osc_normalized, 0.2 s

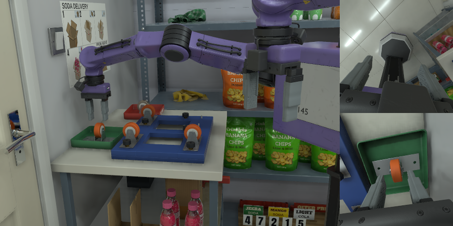R 496 -655 94, 0 0 -100, 75 -66 0, 44. L 356 47 265, 0 0 -100, 0 -100 0, 94. Base. Camera 822 514 447, -45 -85 -28, -88 48 -3

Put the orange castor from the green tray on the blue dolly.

[0.001, -0.003, -0.102, 0.000, 0.000, 0.000, 0.06, 0.000, 0.000, 0.000, 0.000, 0.000, 0.000, -1.00, 0.000, 0.000, 0.000]
